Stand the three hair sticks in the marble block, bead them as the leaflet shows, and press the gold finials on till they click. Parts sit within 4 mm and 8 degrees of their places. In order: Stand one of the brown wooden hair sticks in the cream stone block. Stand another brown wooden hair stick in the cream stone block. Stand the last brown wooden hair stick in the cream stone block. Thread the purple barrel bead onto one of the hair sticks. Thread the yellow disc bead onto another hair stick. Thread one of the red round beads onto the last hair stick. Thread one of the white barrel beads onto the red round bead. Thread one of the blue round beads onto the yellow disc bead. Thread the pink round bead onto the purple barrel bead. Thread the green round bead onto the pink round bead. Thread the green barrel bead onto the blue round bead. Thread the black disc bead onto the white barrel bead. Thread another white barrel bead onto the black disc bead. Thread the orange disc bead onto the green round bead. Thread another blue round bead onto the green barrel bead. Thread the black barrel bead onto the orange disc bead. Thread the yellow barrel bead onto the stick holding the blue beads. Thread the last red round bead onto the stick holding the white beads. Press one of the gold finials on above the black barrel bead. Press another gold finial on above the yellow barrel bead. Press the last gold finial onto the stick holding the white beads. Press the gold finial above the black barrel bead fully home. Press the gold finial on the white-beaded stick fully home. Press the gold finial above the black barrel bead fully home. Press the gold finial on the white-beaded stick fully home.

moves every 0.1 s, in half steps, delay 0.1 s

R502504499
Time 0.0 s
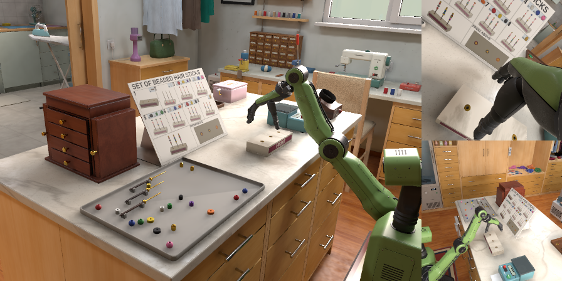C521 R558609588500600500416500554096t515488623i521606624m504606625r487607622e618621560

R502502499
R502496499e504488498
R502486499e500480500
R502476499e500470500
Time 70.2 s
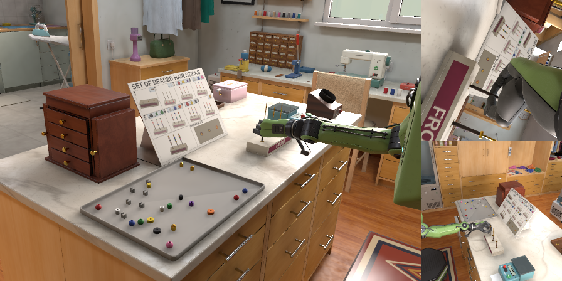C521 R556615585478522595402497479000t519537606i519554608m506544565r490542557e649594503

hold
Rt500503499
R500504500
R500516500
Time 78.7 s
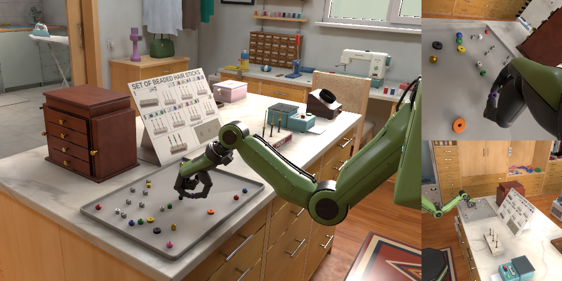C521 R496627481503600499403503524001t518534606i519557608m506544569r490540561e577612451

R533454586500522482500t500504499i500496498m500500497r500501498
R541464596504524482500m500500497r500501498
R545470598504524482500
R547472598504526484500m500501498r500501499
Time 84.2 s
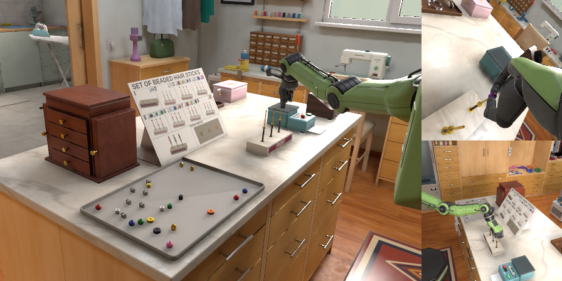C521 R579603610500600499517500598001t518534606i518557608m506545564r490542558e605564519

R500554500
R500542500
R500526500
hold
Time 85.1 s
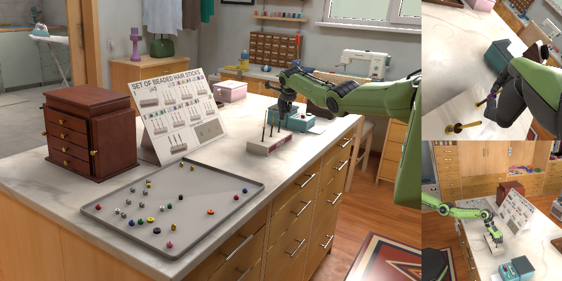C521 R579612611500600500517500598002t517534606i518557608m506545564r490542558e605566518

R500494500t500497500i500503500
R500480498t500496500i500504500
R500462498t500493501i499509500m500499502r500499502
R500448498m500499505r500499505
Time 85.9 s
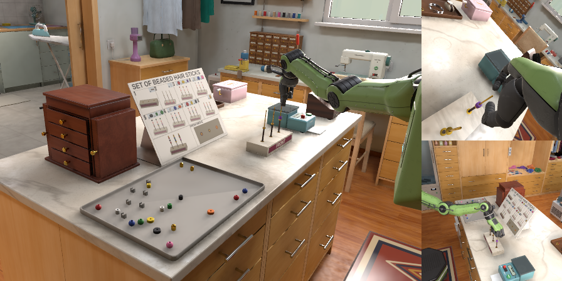C521 R578594610501600500514499599015t517526607i517568608m506544572r490540565e605562520

R436474443494478490500
R419498427492476488500
R417512423490476488500m500500501
R419522421488476490500
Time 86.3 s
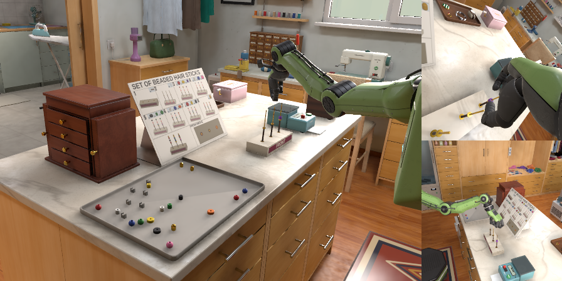C521 R563591596509599496497504600015t517526606i517568608m506544574r490540566e600568516

R421526421490474492500
R423530421490474492500
R425534419492476494500
R425536419492476496500
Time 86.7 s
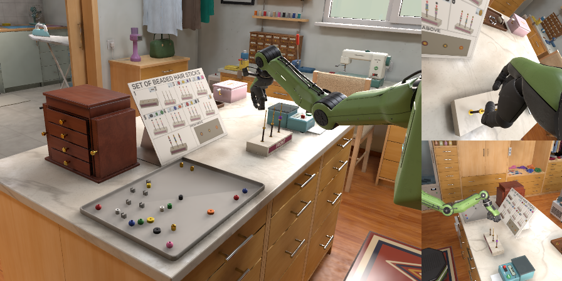C521 R548597579516598492480511597015t517526606i517568608m506544574r490540566e593576510

R427538419492476498500
R429536417494474498500
R429536417494474500500
R431536415494474502500
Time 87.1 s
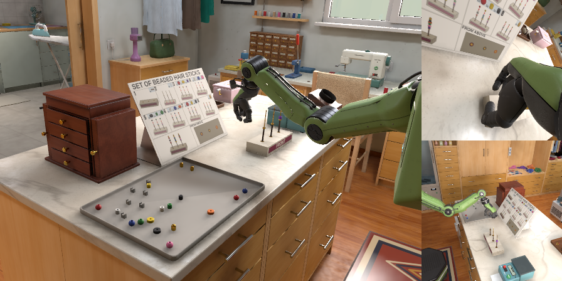C521 R533604562519598491462515591015t517526606i517568608m506544574r490540566e586584502

R431536415496476504500
R433536413496476506500
R435534413496476508500
R435534411496476508500
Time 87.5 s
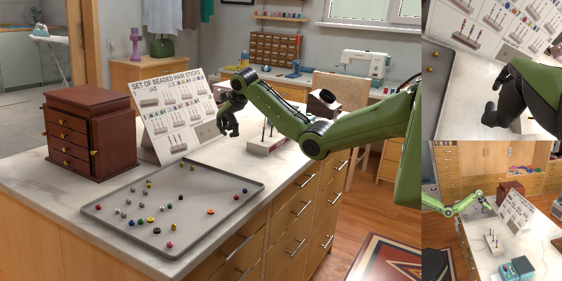C521 R520611543517598492446516583015t517526606i517568608m506544574r490540566e582592492

R437536409496476510500
R437534409496476512500
R439532407496478512500
R441532406496478514500
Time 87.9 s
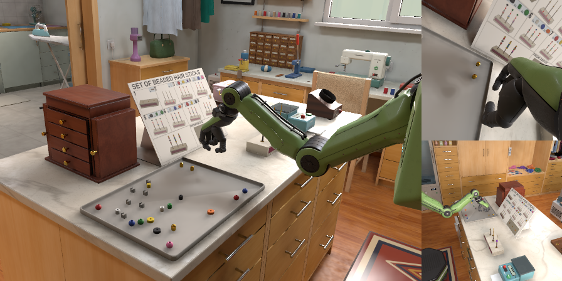C521 R507618525510599492431513572015t517526606i517568608m506544574r490540566e578600481

R443532404496480516500
R445530402494480516500
R447528402494482518500
R451526404494484518500
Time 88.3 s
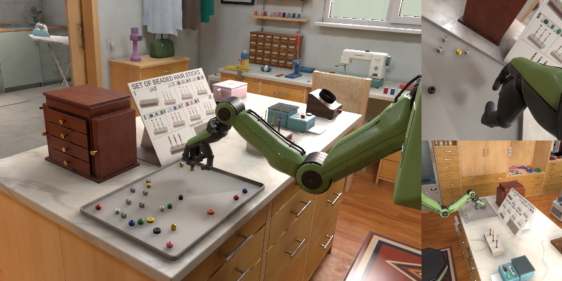C521 R496624505500599489421507560015t517526606i517568608m506544574r490540566e576606468

R457526410494486516500
R465520428496488514500
R476514450496492510500
R488508474
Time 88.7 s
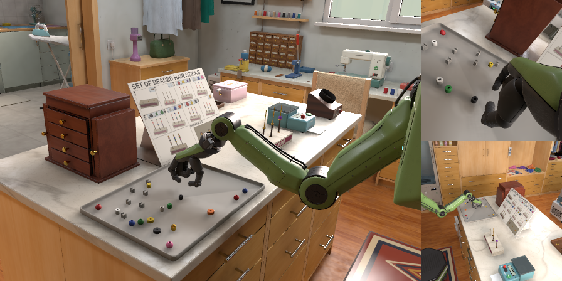C521 R488628490492599486415500553015t517526606i517568608m506544574r490540566e575609457

hold
R500502498500500502500
hold
hold
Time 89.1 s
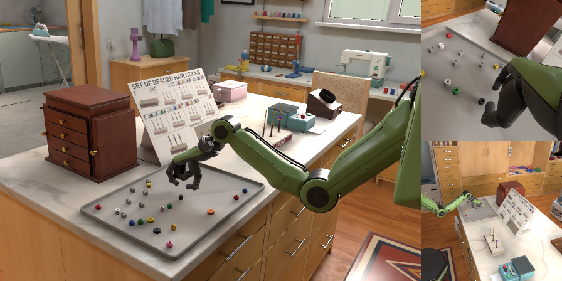C521 R488628488490598485415500553015t517526606i517568608m506544574r490540566e576610456

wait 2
R498502502
hold
R498502502
hold
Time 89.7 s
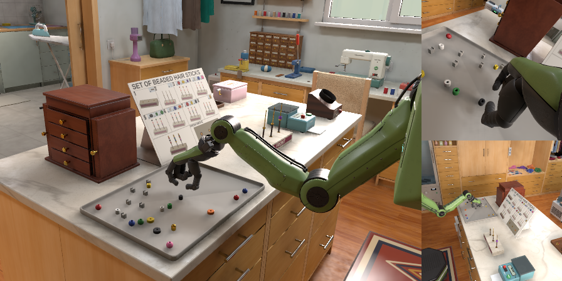C521 R487628489490598485415500553015t517526606i517568608m506544574r490540566e575609456

hold
hold
B500500505
B500500518
B500500537
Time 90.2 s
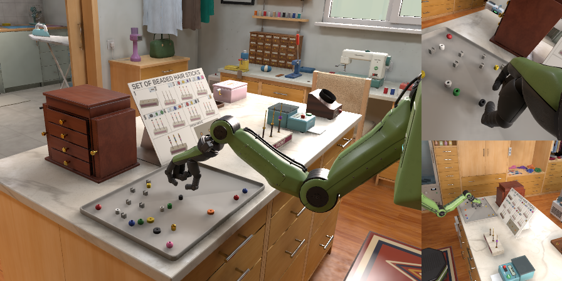C521 R486628486491598485414500551015t517526606i517568608m506544574r490540566e574609456

R498504498 B500500552
B500500558
R498502498 B500500553
B500500540
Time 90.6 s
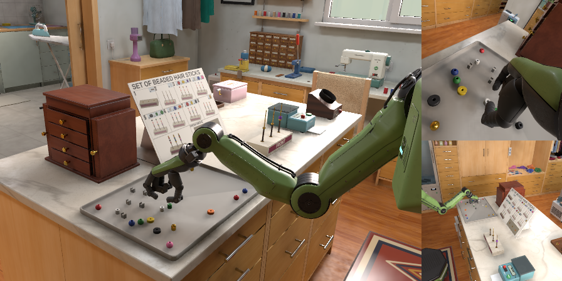C521 R473628464493598484407500538015t517526606i517568608m506544574r490540566e565609447

R502502502 B500500521
hold
R502502502
hold
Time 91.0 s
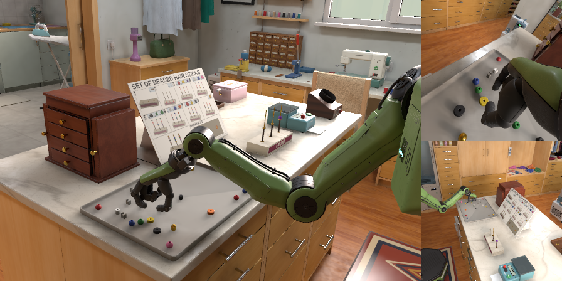C521 R470628458494598484406500534015t517526606i517568608m506544574r490540566e563609445

hold
hold
R495520493500498500500
R493536486500496500500
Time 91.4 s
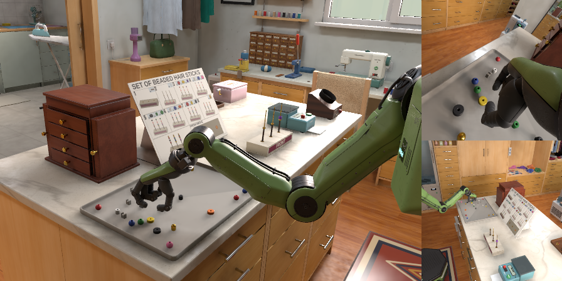C521 R470629458494598484406500534015t517526606i517568608m506544574r490540566e563609445

R494544489
R497538493
R500526498
R500510500500500500500
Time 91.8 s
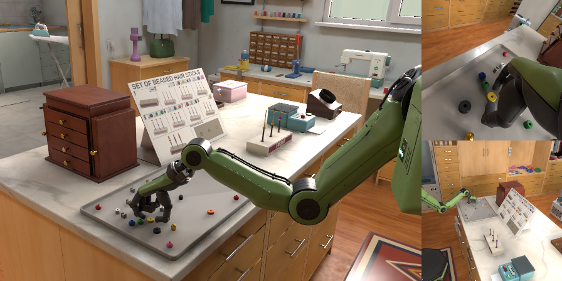C521 R469636456494598484405500532015t517526606i517568608m506544574r490540566e565610444

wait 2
R500504500
Rt500504500i500496500
Rt500505500i500495500
hold
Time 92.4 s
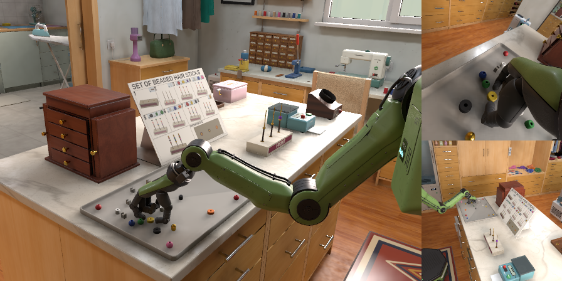C521 R469636456494598484405500532012t517527606i517566608m506544574r490540566e565610444

Ri501495500
Ri501495500
Ri500498500
Ri500499499m500500499
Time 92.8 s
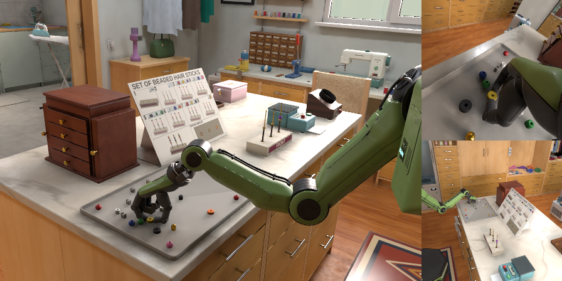C521 R469636456494598484405500532007t517530606i518561608m506544574r490540566e565610444

Rt500502499i500498498m500500497r500500497
R500500500
R500482500t501503499i501496499m500500497r500500497
R501458504498502500500m500500497r500500497
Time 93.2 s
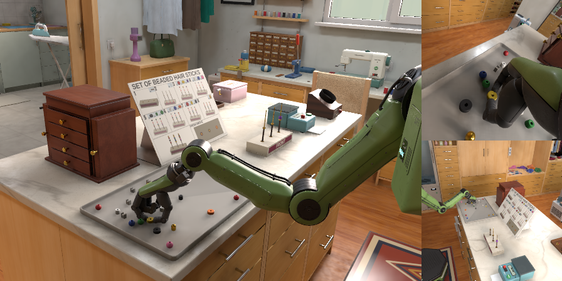C521 R470636456495598483405500532006t517531606i518561607m507544572r490541563e564610444

R510442529497512495500t500501500i500498500m500500497
R523440556494524491500m500500497r500501498
R535450581497530487500
R544464595499532485500
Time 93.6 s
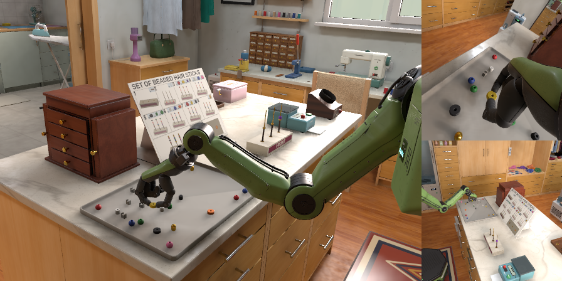C521 R473624464496598481410505543006t518532606i518561608m507544568r490541560e562607451

R549472602503532486500t500502499i501496499
R551478602503532486500
R553478603505534487500
R555480603504534489500
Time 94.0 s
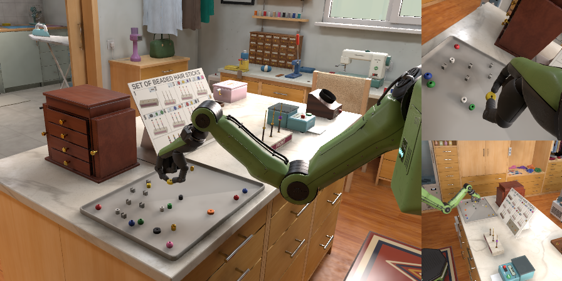C521 R483618485502598483423513563005t518532607i518560608m507544567r490542560e564605465

R557480601506534489500
R559482600506534489500
R559480600506536491500
R559480600506536491500
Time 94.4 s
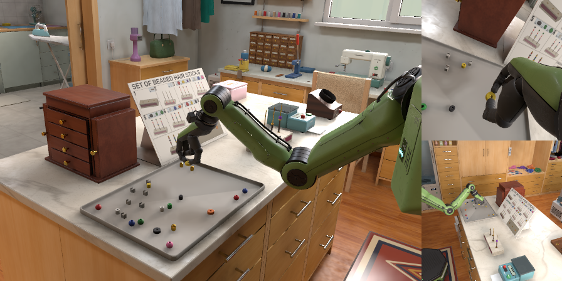C521 R495614506505599485443515581005t518532607i518560608m507544567r490542560e568601478

R562478598507536493500
R564478597507538493500
R566478595507538495500
R567478593509538496500
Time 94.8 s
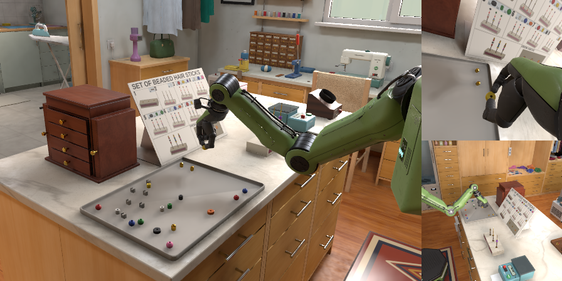C521 R507608526506599488467513594005t518532607i518560608m507544567r490542560e574595491

R569478592509538498500
R571476592509540498500
R572476588510540500500
R571476584510538500500
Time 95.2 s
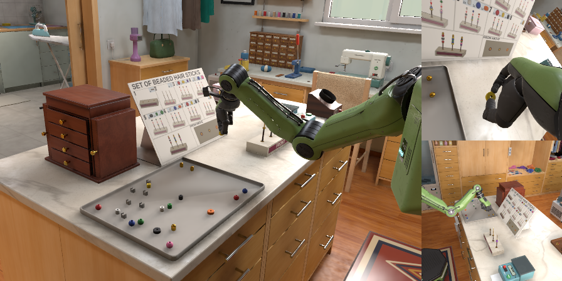C521 R521603546505600492495508600005t518532607i518560608m507544567r490542560e581589501

R571476580510538502500
R572474578510540502500
R573476574507540504500
R572476570507538504500
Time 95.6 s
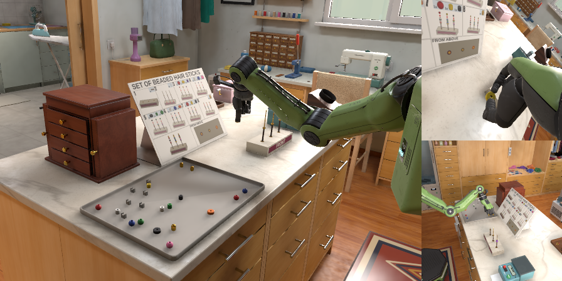C521 R535598563502600498524502597005t518532607i518560608m507544567r490542560e588582509

R571478563509538504500
R572478559509538506500
R572480558509538506500
R571482553509538506500
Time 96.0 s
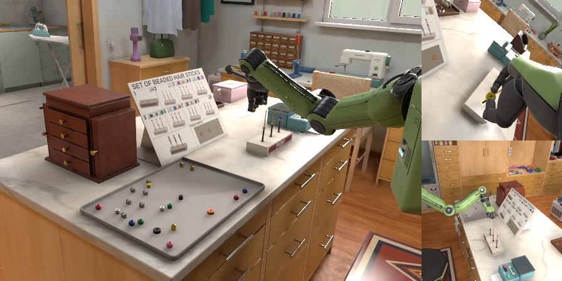C521 R549592577498600504550498587005t518532607i518560608m507544567r490542560e594576514

R570488549507538507500
R566492546507538507500
R561500543508538510500
R552508537508534510500
